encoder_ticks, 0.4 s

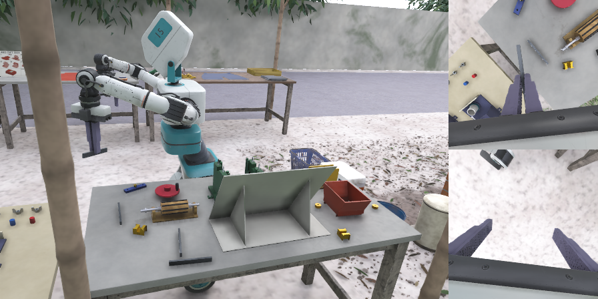R joints 112 56 -87 104 -72 108 -69, 420 -280 247, 0 0 -100, 87 50 0, 128. L joints 135 65 -115 81 106 -109 73, 440 460 278, 0 0 -100, -85 53 0, 7. Torso joints 292. Base. Camera 348 1642 748, -30 -88 -37, -95 30 5
3322,2686,1063,3226,1225,3275,1261,128,3578,2784,744,2969,3249,810,2876,7,292,0,0,2048

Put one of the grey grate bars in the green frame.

3322,2688,1064,3229,1226,3275,1262,128,3581,2785,745,2971,3249,809,2878,0,292,99,0,2057
